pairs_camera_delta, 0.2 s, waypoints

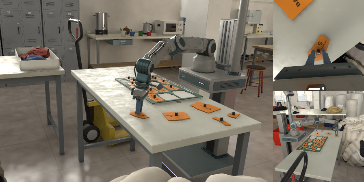R 11 96 1325, -12 94 33, -30 28 -91, 24. Base. Camera 1329, 4 -95 -30

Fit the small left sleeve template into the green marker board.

position x=+0 y=+1 z=+0 grip=-24 | base forward=+0 left=+0 turn_left=+0.0
